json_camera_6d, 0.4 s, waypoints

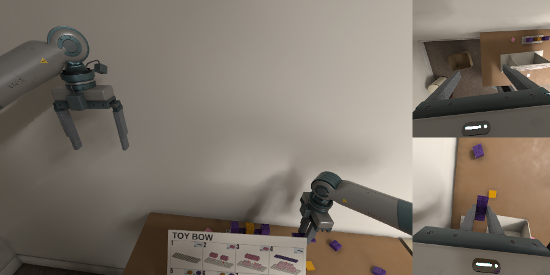R 374 373 714, -1 87 50, -4 50 -87, 31. L -303 20 541, 0 87 50, 100 1 -1, 128. Base. Camera 1568, 0 -86 -50
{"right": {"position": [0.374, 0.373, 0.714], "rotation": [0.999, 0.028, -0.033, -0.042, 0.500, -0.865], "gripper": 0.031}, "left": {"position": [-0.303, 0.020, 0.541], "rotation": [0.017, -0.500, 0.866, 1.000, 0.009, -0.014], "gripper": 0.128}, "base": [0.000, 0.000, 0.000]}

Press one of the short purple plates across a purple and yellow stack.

{"right": {"position": [0.249, 0.346, 0.762], "rotation": [1.000, 0.011, -0.017, -0.020, 0.503, -0.864], "gripper": 0.021}, "left": {"position": [-0.303, 0.020, 0.541], "rotation": [0.017, -0.502, 0.865, 1.000, 0.008, -0.015], "gripper": 0.128}, "base": [0.001, 0.000, -0.001]}
